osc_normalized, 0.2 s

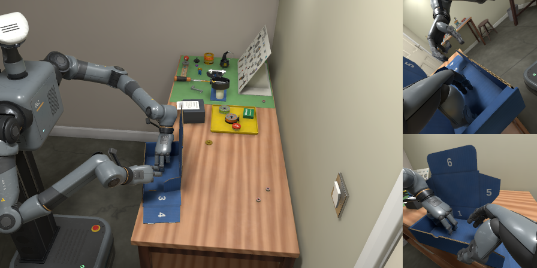R 502 -92 898, -7 68 -73, 99 12 2, 65, tips 17 6 124, 27 87 125, 6 87 124, -13 40 66. L 543 57 819, 3 0 -100, 4 100 0, 61, tips 15 -8 124, 27 -85 125, 6 -85 125, -13 -40 63. Base. Camera 750 -1128 1893, -3 80 -61, 100 5 3

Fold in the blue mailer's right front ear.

[0.000, -0.002, -0.003, 0.004, -0.007, -0.002, -0.35, 0.000, 0.000, 0.000, 0.000, 0.000, 0.000, 0.000, 0.000, 0.000, 0.000, 0.000, 0.000, 0.000, 0.000, 0.000, 0.000, 0.000, 0.000, -0.26, 0.000, 0.000, 0.000, 0.000, 0.000, 0.000, 0.000, 0.000, 0.000, 0.000, 0.000, 0.000, 0.000, 0.000, 0.000]
